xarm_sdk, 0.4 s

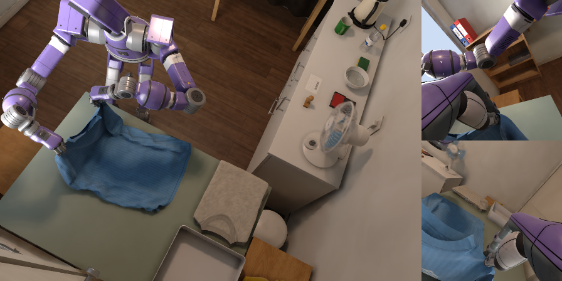R 609 -121 1035, 9 23 -97, 33 91 25, 0, tips 14 39 125, 22 49 125, 6 50 127, -12 47 122. L 359 -30 1035, 0 -17 -99, -3 99 -17, 0, tips 16 -40 125, 21 -51 126, 5 -51 126, -13 -47 122. Base. Camera 1089 324 2426, -41 11 -91, -11 98 16
right.set_servo_cartesian([608.6, -121.1, 1035.4, 165.8, 0.1, 159.9])
right.set_gripper_position(0)
right.move_thumb(14.1, 39.4, 125.0)
right.move_index(21.8, 48.9, 125.2)
right.move_middle(5.6, 49.7, 126.7)
right.move_ring(-12.4, 46.5, 121.8)
left.set_servo_cartesian([358.5, -30.3, 1035.4, -170.4, -0.4, -178.4])
left.set_gripper_position(0)
left.move_thumb(15.8, -40.5, 124.6)
left.move_index(21.0, -51.2, 125.9)
left.move_middle(5.5, -50.9, 125.6)
left.move_ring(-12.9, -46.8, 121.5)
base.move(0.0, 0.0, 0.0)

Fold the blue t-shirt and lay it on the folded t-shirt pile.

right.set_servo_cartesian([600.0, -148.5, 1002.7, 164.7, -0.2, 160.4])
right.move_thumb(19.5, 77.3, 105.0)
right.move_index(18.7, 28.8, 115.5)
right.move_middle(4.9, 36.3, 119.5)
right.move_ring(-12.4, 47.2, 121.8)
left.set_servo_cartesian([349.0, -58.5, 1003.4, -173.4, -0.2, -180.2])
left.set_gripper_position(2)
left.move_thumb(20.2, -76.2, 105.0)
left.move_index(18.7, -27.8, 114.1)
left.move_middle(4.8, -40.0, 119.1)
left.move_ring(-12.8, -47.6, 121.4)
base.move(-0.1, 0.0, 0.0)
